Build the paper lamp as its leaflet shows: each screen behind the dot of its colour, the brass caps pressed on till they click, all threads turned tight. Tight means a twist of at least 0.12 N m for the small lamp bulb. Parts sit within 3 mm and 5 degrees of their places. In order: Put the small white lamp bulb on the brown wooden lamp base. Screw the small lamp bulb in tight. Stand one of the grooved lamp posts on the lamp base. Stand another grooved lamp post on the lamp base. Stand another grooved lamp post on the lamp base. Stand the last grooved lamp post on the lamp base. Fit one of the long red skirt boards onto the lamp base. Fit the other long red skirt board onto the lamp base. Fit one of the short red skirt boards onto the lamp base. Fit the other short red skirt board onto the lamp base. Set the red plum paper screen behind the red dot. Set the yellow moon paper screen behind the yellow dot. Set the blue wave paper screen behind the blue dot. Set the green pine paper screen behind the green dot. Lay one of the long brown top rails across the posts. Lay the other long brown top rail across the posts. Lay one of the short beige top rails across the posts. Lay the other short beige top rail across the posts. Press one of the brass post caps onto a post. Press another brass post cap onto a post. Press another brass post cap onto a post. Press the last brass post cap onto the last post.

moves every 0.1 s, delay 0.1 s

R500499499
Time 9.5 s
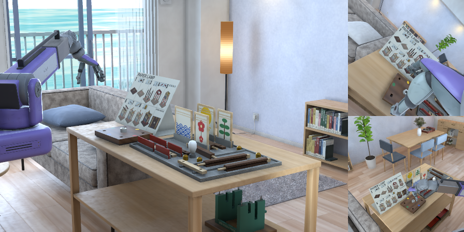C512 R396584865500600500579500561093t515490622i521603619m504605623r487605619l472601598e373539820

R500496499
R500490499e500491501
R501481499e499482501
R501474498e500475500
R501470498e500472500
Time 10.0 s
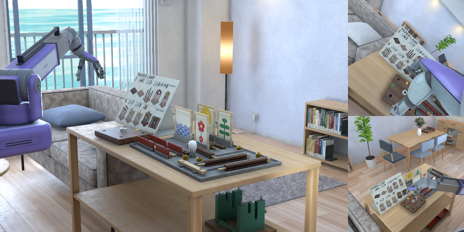C512 R396579865500600500579500561093t515490622i521603619m504605623r487605619l472601598e373535820

R500472499e499474501
R500475499e499476501
R500478499e499479501
R500482499e499482501
R500490499
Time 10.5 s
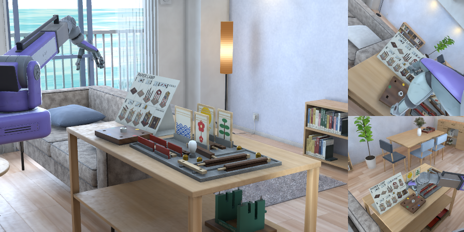C512 R396567865500600500579500561093t515490622i521603619m504605623r487605619l472601598e373523820

hold
hold
hold
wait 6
R501498498
hold
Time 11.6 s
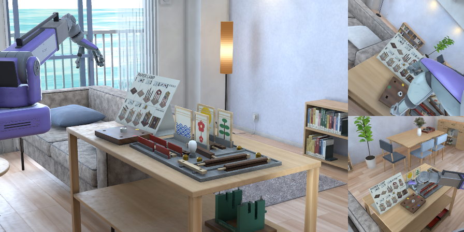C512 R396565865500600500579500561093t515490622i521603619m504605623r487605619l472601598e373520820

R501498498
R500498498
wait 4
Ri501500500r500493502l500499501
Ri502500500m501500500r500469502l501484506
Rm502500500r502439484l505455503
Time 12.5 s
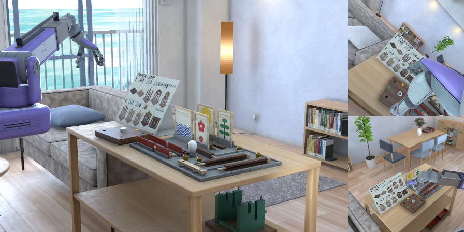C512 R396565865500600500579500561093t515490622i521603619m504605623r487604620l472601599e373520820

Rm502500500r503437461l508440484
Ri501500500r501459458l508452470
Rr501486477l505475473
Rr501498493l503492483
Rr501499498
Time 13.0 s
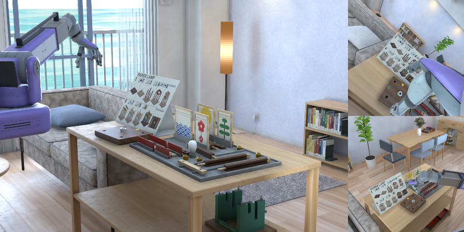C512 R396565865500600500579500561093t515490622i524603619m506605623r490532582l479536579e373520820

R506502494t500504500i500497501m500497500r501499495l502499495
R517507484t500507500i500494502m500493500
R529512475t500510500i500492503m500490500
R535515469t500510500i500492502m500489500r500500499
R538516467t500511500i500491502m500489500
